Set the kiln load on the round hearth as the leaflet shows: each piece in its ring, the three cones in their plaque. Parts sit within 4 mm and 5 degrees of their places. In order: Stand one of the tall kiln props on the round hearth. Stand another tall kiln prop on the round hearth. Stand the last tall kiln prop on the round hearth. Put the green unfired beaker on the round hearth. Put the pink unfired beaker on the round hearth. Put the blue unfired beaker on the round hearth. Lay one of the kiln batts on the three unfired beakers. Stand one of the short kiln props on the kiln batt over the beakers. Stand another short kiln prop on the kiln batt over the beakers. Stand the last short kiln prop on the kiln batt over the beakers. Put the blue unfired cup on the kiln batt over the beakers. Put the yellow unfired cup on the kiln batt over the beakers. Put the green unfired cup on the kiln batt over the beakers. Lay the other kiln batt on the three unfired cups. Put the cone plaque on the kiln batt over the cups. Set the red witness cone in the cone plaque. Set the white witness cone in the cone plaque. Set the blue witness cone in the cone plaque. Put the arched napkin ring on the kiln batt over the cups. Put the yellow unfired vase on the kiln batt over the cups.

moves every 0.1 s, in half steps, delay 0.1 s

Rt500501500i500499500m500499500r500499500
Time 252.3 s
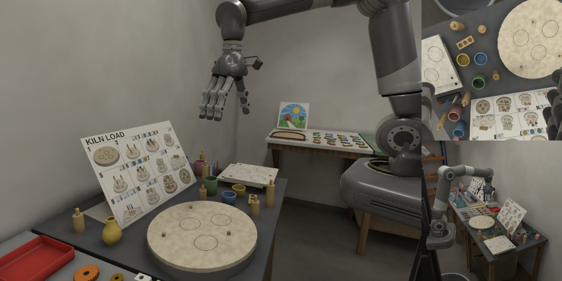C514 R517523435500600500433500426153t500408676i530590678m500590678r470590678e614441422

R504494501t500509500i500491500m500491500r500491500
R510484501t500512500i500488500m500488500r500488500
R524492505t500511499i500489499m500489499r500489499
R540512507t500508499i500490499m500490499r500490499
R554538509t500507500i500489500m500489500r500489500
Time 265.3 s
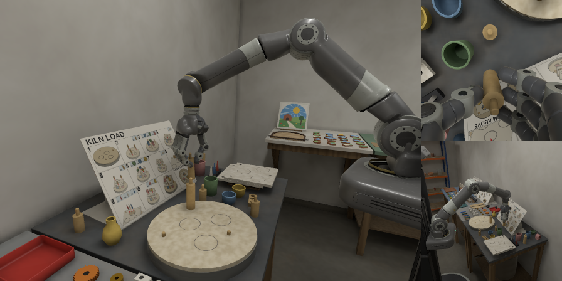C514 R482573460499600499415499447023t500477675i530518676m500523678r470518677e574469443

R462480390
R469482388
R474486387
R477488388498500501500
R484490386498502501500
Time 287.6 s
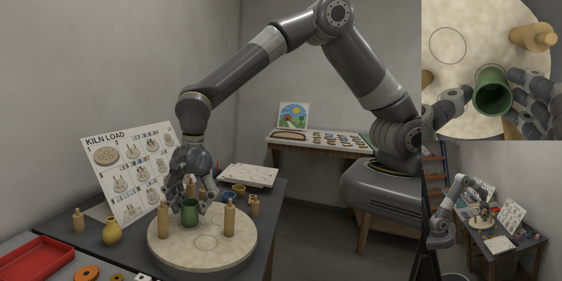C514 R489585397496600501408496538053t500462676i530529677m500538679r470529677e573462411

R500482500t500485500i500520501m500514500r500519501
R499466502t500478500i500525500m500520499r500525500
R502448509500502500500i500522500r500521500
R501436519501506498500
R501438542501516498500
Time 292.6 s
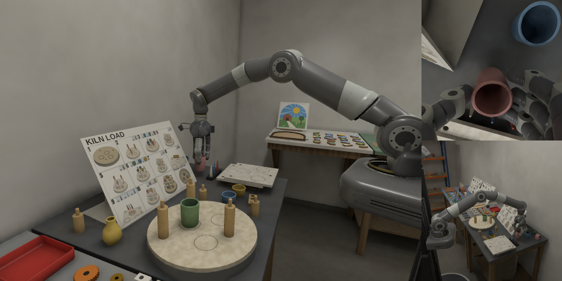C514 R490586511499600500510500599049t500463675i530527677m500535678r470527677e565487455

R519438402501512498500
R521450388501512498500
R522458384501514498500
R523466382501514498500
R523472380501512498500
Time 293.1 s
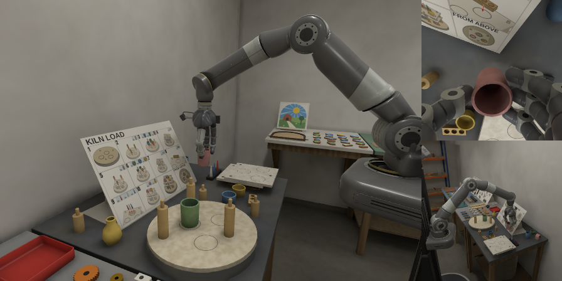C514 R496571483499600502522499598049t500463675i530526677m500535678r470526677e574466437

R524478378501512498500
R524482378501512498500
R524488378499512498500
R524492378499512498500
R524498378501512498500
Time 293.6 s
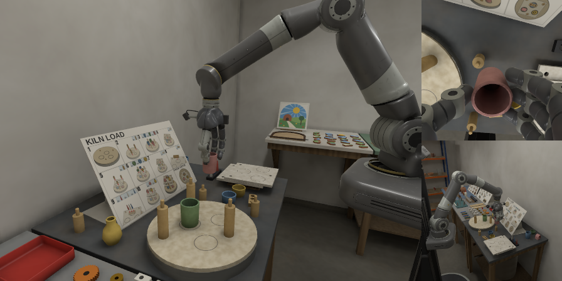C514 R502566449500600502533498594049t500463675i530526677m500535678r470526677e585454419

R521502379501512498500
R521510379501512498500
R523518382501512498500
R521526394501512498500
R517536409501512498500
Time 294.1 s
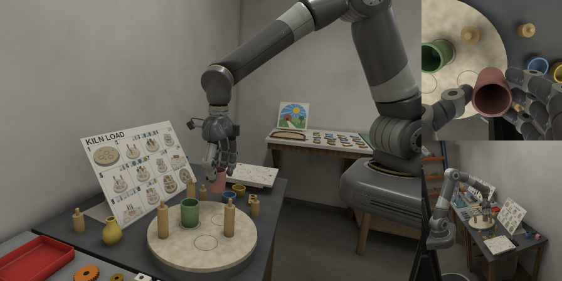C514 R509569416501600504544496590049t500463675i530526677m500535678r470526677e592449407

R512546437498510499500
R507548460498506499500
R505540483
R502528494
R500514500
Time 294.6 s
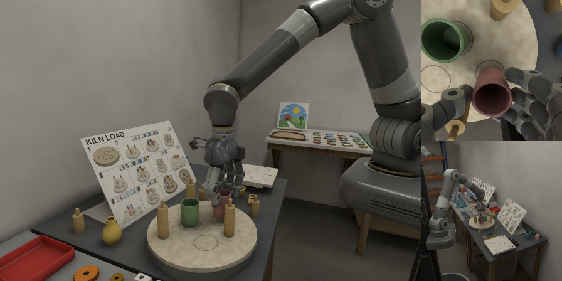C514 R511581403503600504550495587049t500463675i530526677m500535678r470526677e589452401

hold
hold
hold
R500502500
R500506500501500502500
R499510502
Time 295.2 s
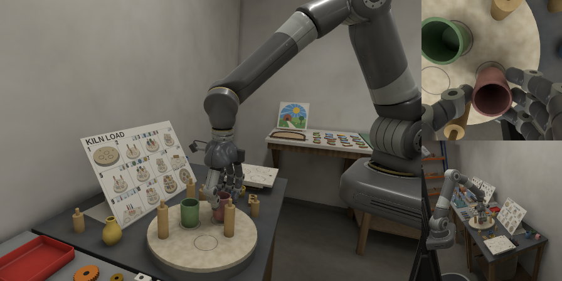C514 R511582403502600503550496587049t500463675i530526677m500535678r470526677e588452401

R501510502499500502500
R501510502m500489498r500499500
R500506500
R500502500
hold
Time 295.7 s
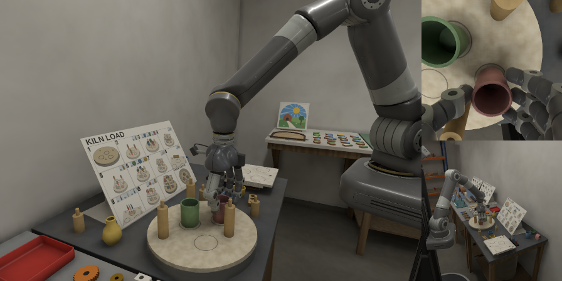C514 R511585403501600504550496587049t500463675i530526677m500535678r470526677e587453401

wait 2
R500500500t500505499m500492498
R500500500500498500500t500502500m500497500
R500500500500500500500t500499500i500501500m500501500r500501500
R500498500500504500500t500498500i500503500m500502500r500503500
Rt500496500i500504500m500503500r500504500
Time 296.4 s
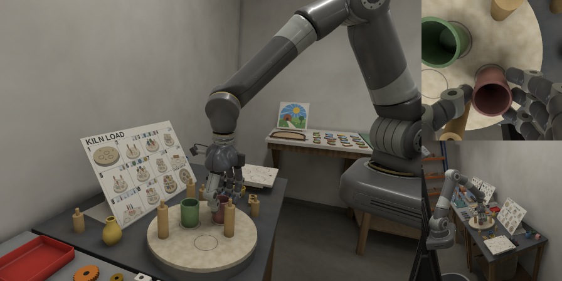C514 R511585404501600504550496587051t500462676i530526677m500536679r470526677e587453401

R500496500t500495500i500505500m500504500r500505500
R500482500t500488500i500517500m500511499r500517500
R502468501t500481500i500524501m500518499r500524501
R500460506500498500500t500479500i500526501m500520499r500526501
R496458515500496500500t500486500i500518500m500514500r500519500
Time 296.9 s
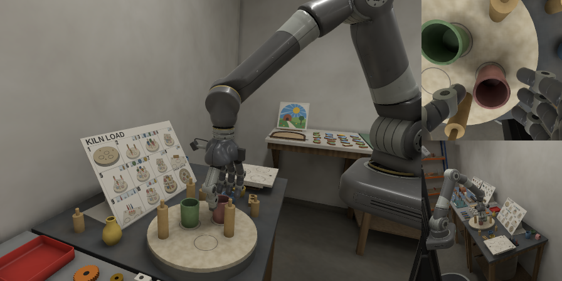C514 R511580404501600504551497586079t500448676i530546678m500550678r470546678e589452401

R488464542501494502500m500507500
R481470574503492505500
R476476599502490507500i500502500
R474484613502488507500
R475490618503488505500
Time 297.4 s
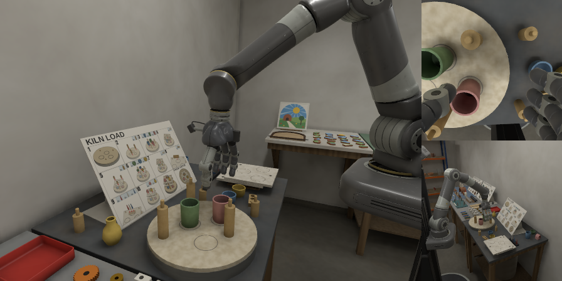C514 R506571422496600505544497590099t500438676i530560678m500560678r470560678e592449407

R477492618502488507500
R481492619502488507500
R482494622502490507500
R482498622502490507500
R485500620504488509500
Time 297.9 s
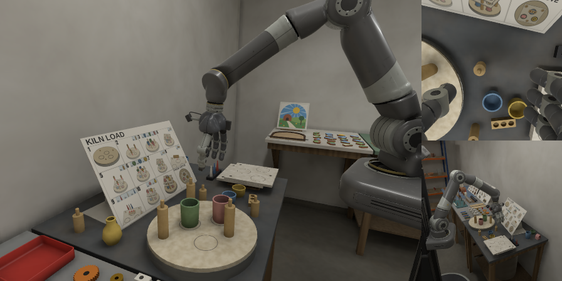C514 R500569455490599506534498594099t500438676i530560678m500560678r470560678e588452418

R485502620504488509500
R484502622502488509500
R481506621502486509500
R477508620502486509500
R470510616501486511500
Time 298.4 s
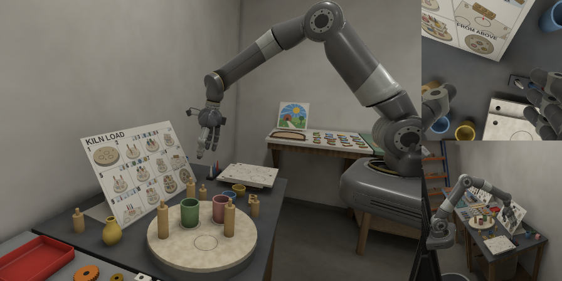C514 R495570489482598505521498598099t500438676i530560678m500560678r470560678e582458434

R462516612501484511500
R453520609503484513500
R441524600503484513500
R435526584501484513500
R434530567499484512500
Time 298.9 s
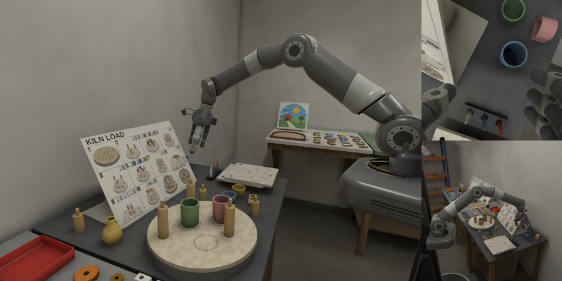C514 R482575518473596502506499600099t500438676i530560678m500560678r470560678e574475455

R441532548501486511500
R453532533501490511500
R467528516500494508500
R483524508
R492512500
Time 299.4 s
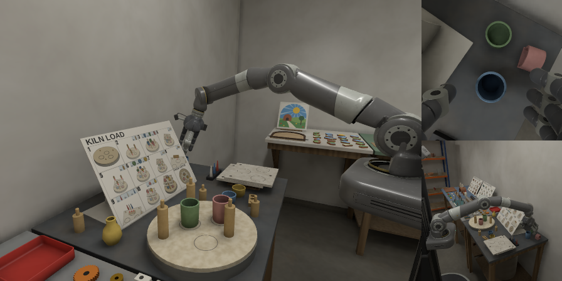C514 R470584529466594498495500600099t500438676i530560678m500560678r470560678e568497468

R497502497
R499500498
hold
hold
hold
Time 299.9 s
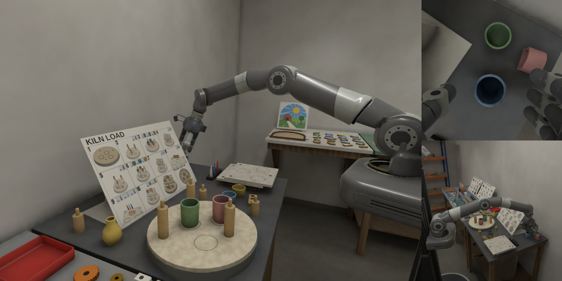C514 R469585529466594499496500600099t500438676i530560678m500560678r470560678e567499468

R501510498t500509500i500492500m500492500r500491500
R501524498t500513500i500488500m500488500r500487500
R499538498i500488500m500488500r500487500
R499542498500498500500i500488500m500488500r500488500
R501534498t500508500i500488500m500488500r500488500
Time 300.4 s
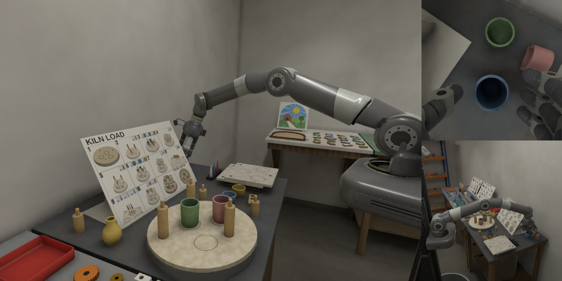C514 R469591528466594498495500600077t500449676i530549678m500549678r470548678e567500469

R502522501t500511500i500488500m500488500r500488500
R500510500t500511500i500488500m500488500r500488500
Rt500512500i500495500m500495500r500495500
Rt500506500i500495500m500495500r500495500
Rt500505500i500496500m500501500r500497500
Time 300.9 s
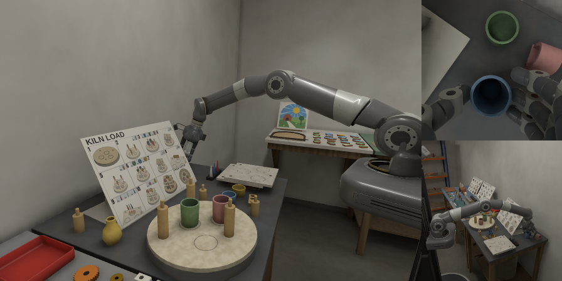C514 R469595528466594498495500600050t500462676i530534678m500535678r470533678e566503469

Rt500501499i500498499m500497499r500499500
Rt500504499i500498500m500495499r500499500
Rt500507498i500498499m500493498r500498499
hold
R502496501t500508498i500497499m500492498r500497499
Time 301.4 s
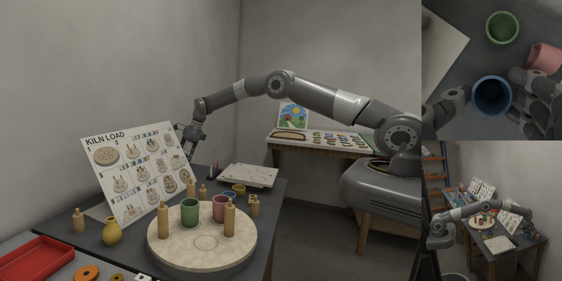C514 R469595528466594498495500600048t500464676i530530678m500535678r470530677e566503469

R500482500m500492499
R501464498r500498500
R507438491t500506499m500491499
R514416481501494498500i500499500m500490498
R524400465500482500500
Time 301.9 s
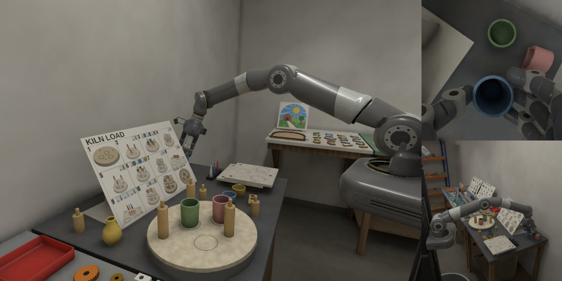C514 R470585527466594498494500600048t500465675i530528677m500536679r470528677e567498468

R536404446500472500500
R547414430501466498500
R551426415499462498500
R553438407499458498500
R554448403499458498500
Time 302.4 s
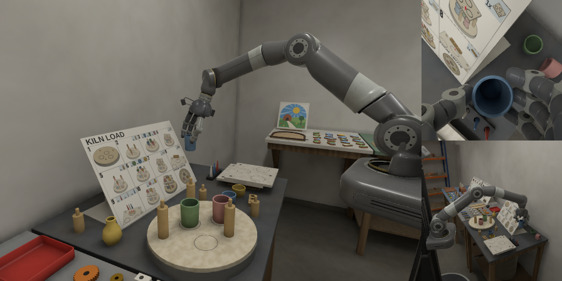C514 R481562509467594489466499594048t500465675i530527677m500535678r470527677e579474460

R551458398499458498500
R549466391499456498500
R546472388499456498500
R544478388498454499500
R541484385498452499500
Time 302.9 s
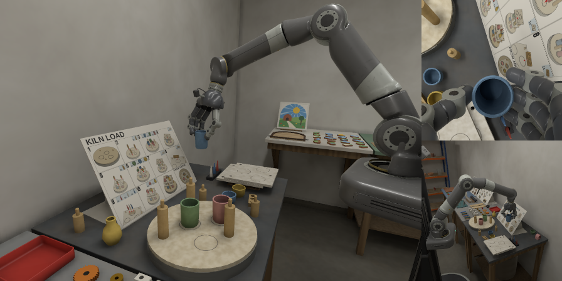C514 R495551479474594478431498573048t500465675i530527677m500535678r470527677e593457449

R535488383499452498500
R530494380499450498500
R523500380499448498500
R517504380499448498500
R512508385498448499500
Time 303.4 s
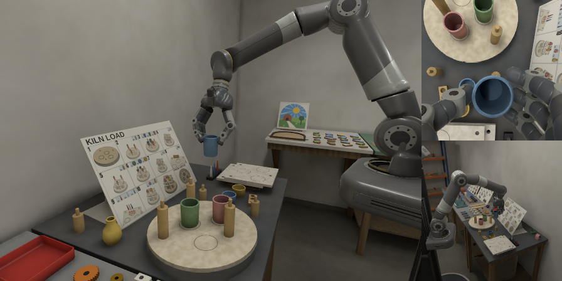C514 R503550447487594469406498533048t500465675i530527677m500535678r470527677e600450439

R509514388498448499500
R505518393500448500500
R498520396500448500500
R495522399498448499500
R492528404498448499500
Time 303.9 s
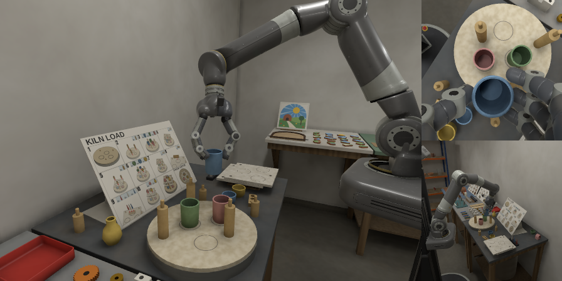C514 R505554417503594466401498484048t500465675i530527677m500535678r470527677e595451435

R490532408499450502500
R489534412499450502500
R490538416498450501500
R488544424498450501500
R488546430499452502500
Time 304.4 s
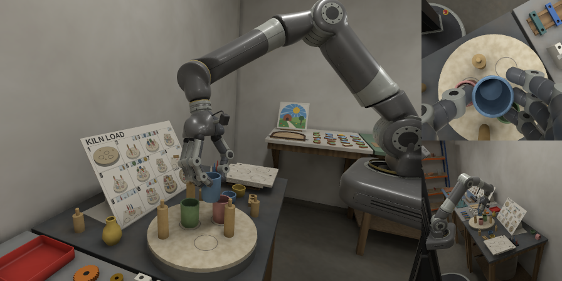C514 R503564392519594470421496439048t500465675i530527677m500535678r470527677e580459432

R491544442499456502500
R494542455499462502500
R496544470500472500500
R496546478500482500500
R497538489499490502500
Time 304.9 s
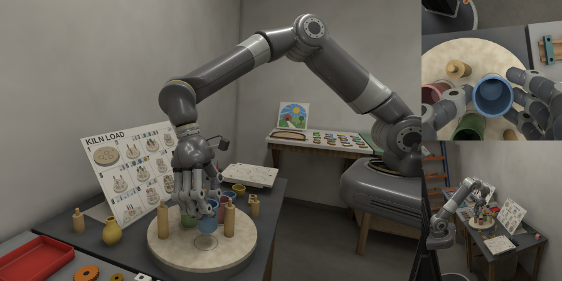C514 R501577379528594479448496415048t500465675i530527677m500535678r470527677e566471427

R501528496
R501514502
hold
hold
hold
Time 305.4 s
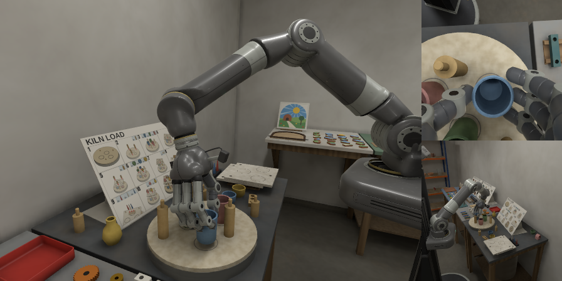C514 R500582378528594479450496413048t500465675i530527677m500535678r470527677e563474426

hold
R500502500
R500506500
R500508500502500499500
R500510500
R498508499
